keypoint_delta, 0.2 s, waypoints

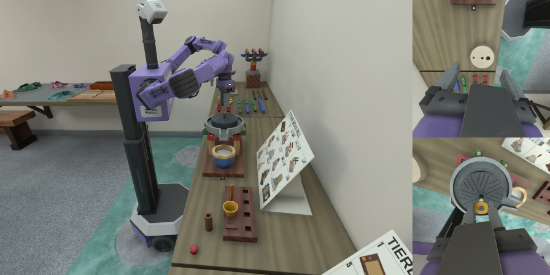R 78 375 1057, 0 100 0, 40 0 -92, 31. L 71 352 1338, 0 100 0, -96 0 29, 94. Base. Camera 1434, -2 47 88, 100 4 0

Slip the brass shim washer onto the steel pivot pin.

R499509499502499497499499505 L500499499 B499500500
